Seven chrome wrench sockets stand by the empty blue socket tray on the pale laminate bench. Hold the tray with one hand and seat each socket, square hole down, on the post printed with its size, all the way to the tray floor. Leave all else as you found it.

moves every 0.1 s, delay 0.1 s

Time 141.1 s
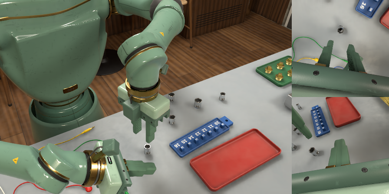C541 R504627340584546530534500406000e391606351 L498620359500600500572500431031e514573429

hold
L500498501
R500498501 L500498501
L500498501
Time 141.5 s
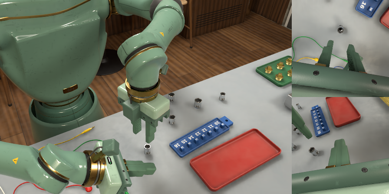C541 R504627340584546530534500406000e391606351 L498620358500600500572500431031e514573429

hold
hold
R499499501 L500501501500501500500
L501507504500507500500
L503514506500514500500
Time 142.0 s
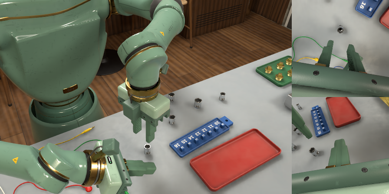C541 R504627341584546530534500406000e391606350 L498620359500600500572500431031e515573429

R500499501 L504519507500517500500
L504520507500518500500
L503519506500518500500
L502519505500518500500
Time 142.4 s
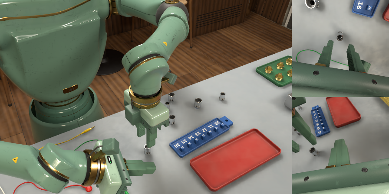C541 R504627341584546530534500406000e391606350 L500628361500600500554500416031e519579431

L501520503500517500500
L501518501500515500500
L500511501500510499500
hold
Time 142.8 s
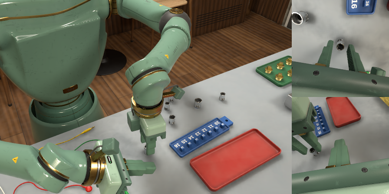C541 R504627341584546530534500406000e391606350 L501636362500600501531501405031e521586432

hold
L500499500500499500469
L500499500
hold
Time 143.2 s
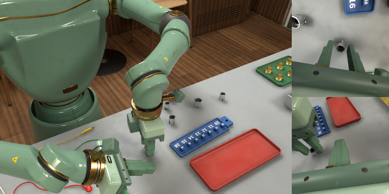C541 R504627341584546530534500406000e391606350 L501637362500600500528500404026e521586432

hold
hold
hold
L500487501499498500500
R500499502 L502475502499496500500
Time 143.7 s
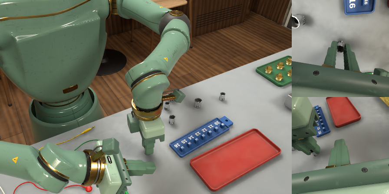C541 R504627341584546530534500406000e391606350 L501637362500600501528500404016e521586432

R504498511 L513470506500494500500
R508499522 L526473510501492500500
R513499533 L539483514500491501500
R515498540 L546494517500492500500
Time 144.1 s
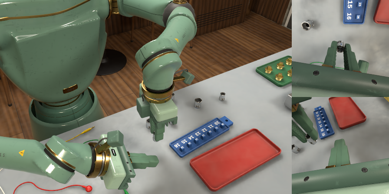C541 R506627347584546530534500406000e391606351 L508625365500600500538500408016e524580434

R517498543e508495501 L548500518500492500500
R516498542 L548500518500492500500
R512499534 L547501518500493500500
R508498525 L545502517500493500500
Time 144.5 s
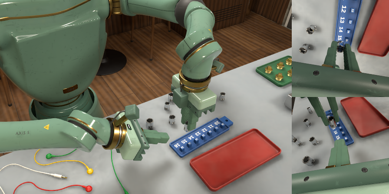C541 R513626364584546530534500406000e395605351 L529625372500600500549500413016e533580443

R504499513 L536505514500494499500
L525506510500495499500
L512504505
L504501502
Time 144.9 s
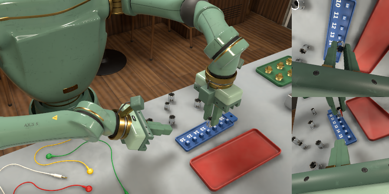C541 R515626369584546530534500406000e397604352 L542627377500600500555500417016e538582449

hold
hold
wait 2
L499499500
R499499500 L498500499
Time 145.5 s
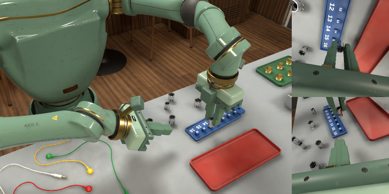C541 R515626369584546530534500406000e397604352 L544628378500600500556500417016e538582449

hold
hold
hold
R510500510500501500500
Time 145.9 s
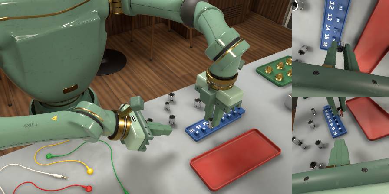C541 R515626369584546530534500406000e397604352 L543628377500600500556500417016e538582449

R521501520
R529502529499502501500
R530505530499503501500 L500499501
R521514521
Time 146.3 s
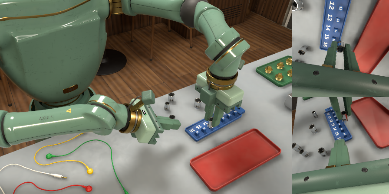C541 R522627376584546529533500405000e405603354 L543628377500600500556500417016e538582449

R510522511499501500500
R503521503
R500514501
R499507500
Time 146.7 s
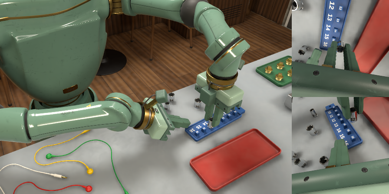C541 R529634382584547527531499405000e411606358 L543628377500600500556500417016e538582449

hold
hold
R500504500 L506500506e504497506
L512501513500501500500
